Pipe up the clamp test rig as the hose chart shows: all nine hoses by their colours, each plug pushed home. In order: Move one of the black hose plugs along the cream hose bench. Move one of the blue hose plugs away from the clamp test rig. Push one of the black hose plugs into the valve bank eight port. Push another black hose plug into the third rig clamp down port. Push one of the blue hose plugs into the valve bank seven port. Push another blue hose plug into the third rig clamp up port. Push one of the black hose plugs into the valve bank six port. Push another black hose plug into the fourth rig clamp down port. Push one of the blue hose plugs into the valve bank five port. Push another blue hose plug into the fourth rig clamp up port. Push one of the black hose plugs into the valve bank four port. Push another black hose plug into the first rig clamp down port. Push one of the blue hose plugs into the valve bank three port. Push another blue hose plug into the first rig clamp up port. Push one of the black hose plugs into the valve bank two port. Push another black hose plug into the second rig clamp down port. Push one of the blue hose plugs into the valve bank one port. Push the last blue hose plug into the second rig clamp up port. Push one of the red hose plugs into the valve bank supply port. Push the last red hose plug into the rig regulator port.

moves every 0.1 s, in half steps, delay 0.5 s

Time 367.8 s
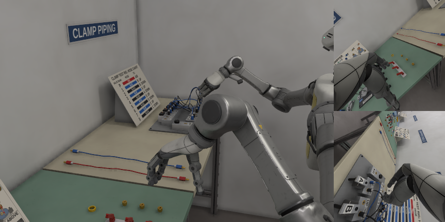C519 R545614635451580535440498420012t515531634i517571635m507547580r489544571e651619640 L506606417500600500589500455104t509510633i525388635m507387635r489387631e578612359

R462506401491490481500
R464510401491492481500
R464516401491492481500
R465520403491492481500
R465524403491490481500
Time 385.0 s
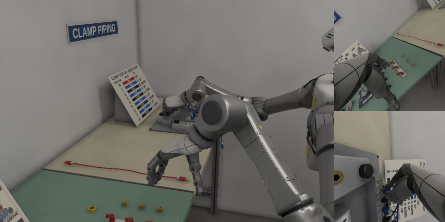C519 R500639646477568570403490477000t517539633i517561635m507549568r489546560e618628625 L506606417500600500589500455104t509510633i525388635m507387635r489387631e578612359

hold
hold
R503510504
R502502502
R502496502
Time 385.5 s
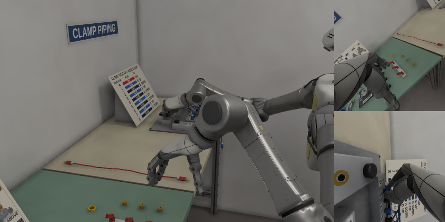C519 R500640646476568570403490477000t517539633i517561635m507549568r489546560e618629624 L506606417500600500589500455104t509510633i525388635m507387635r489387631e578612359

R502492502
hold
hold
R502498502t506530487i506471485
R502500502t502513496i502487495
R502502502t500499500i500501500
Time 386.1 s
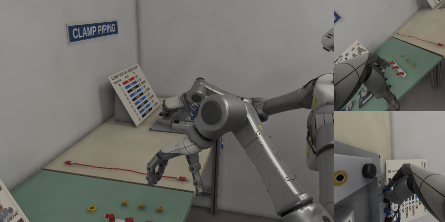C519 R500640646477568569403491477000t517539633i517561635m507549568r489546560e618628625 L506606417500600500589500455104t509510633i525388635m507387635r489387631e578612359

hold
hold
Rt500500499i500500499
Rt500499500i500502500
Rt499495500i499506500m500500502r500499502
Rt499493500i499508500m500499505r500499505
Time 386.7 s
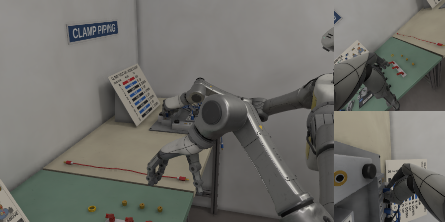C519 R500640646477568569403490477003t516537634i517563635m507549568r489546560e618628624 L506606417500600500589500455104t509510633i525388635m507387635r489387631e578612359

Rt499495500i499505500m500497506r500497507
R505492493t500498501m499500505r500498507e499492504
R510474476i499503501m499501505r500499505
R517452460m500501504r500500503
R520428452r500500502
R524412451i500499500m500500502
